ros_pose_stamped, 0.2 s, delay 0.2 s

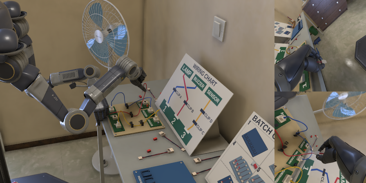R 618 -42 132, 59 -1 -81, 1 100 0, 2, tips 14 36 125, 16 61 126, 7 45 65, -10 43 58, -21 41 52. L 398 -34 -19, 6 0 -100, 1 100 0, 3, tips 15 -33 125, 15 -60 126, 6 -43 72, -10 -41 64, -21 -40 57. Base. Camera 210 -1248 814, 26 84 -48, 96 -30 1
right_pose: {position: {x: 0.6182, y: -0.0419, z: 0.1317}, orientation: {x: 0.005, y: 0.951, z: -0.002, w: 0.309}}
right_gripper: {position: 0.0024}
right_thumb: {thumb_x: 0.0144, thumb_y: 0.0356, thumb_z: 0.1250}
right_index: {index_x: 0.0155, index_y: 0.0611, index_z: 0.1259}
right_middle: {middle_x: 0.0066, middle_y: 0.0448, middle_z: 0.0646}
right_ring: {ring_x: -0.0101, ring_y: 0.0425, ring_z: 0.0580}
right_little: {little_x: -0.0214, little_y: 0.0408, little_z: 0.0523}
left_pose: {position: {x: 0.3978, y: -0.0345, z: -0.0192}, orientation: {x: 0.005, y: 1.000, z: 0.000, w: 0.030}}
left_gripper: {position: 0.0031}
left_thumb: {thumb_x: 0.0151, thumb_y: -0.0334, thumb_z: 0.1250}
left_index: {index_x: 0.0154, index_y: -0.0600, index_z: 0.1262}
left_middle: {middle_x: 0.0062, middle_y: -0.0431, middle_z: 0.0720}
left_ring: {ring_x: -0.0096, ring_y: -0.0409, ring_z: 0.0636}
left_little: {little_x: -0.0212, little_y: -0.0395, little_z: 0.0574}
base: {forward: 0.0000, left: 0.0000, turn_left: 0.000}

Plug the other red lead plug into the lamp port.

right_pose: {position: {x: 0.6181, y: -0.0418, z: 0.1318}, orientation: {x: 0.005, y: 0.951, z: -0.002, w: 0.309}}
right_gripper: {position: 0.0000}
right_thumb: {thumb_x: 0.0164, thumb_y: 0.0436, thumb_z: 0.1230}
right_index: {index_x: 0.0171, index_y: 0.0526, index_z: 0.1237}
right_middle: {middle_x: 0.0065, middle_y: 0.0449, middle_z: 0.0649}
right_ring: {ring_x: -0.0102, ring_y: 0.0426, ring_z: 0.0581}
right_little: {little_x: -0.0214, little_y: 0.0413, little_z: 0.0518}
left_pose: {position: {x: 0.3979, y: -0.0345, z: -0.0193}, orientation: {x: 0.005, y: 1.000, z: 0.000, w: 0.029}}
left_gripper: {position: 0.0000}
left_thumb: {thumb_x: 0.0154, thumb_y: -0.0379, thumb_z: 0.1240}
left_index: {index_x: 0.0166, index_y: -0.0550, index_z: 0.1249}
left_middle: {middle_x: 0.0061, middle_y: -0.0431, middle_z: 0.0717}
left_ring: {ring_x: -0.0097, ring_y: -0.0410, ring_z: 0.0638}
left_little: {little_x: -0.0206, little_y: -0.0393, little_z: 0.0566}
base: {forward: 0.0000, left: -0.0001, turn_left: 0.000}
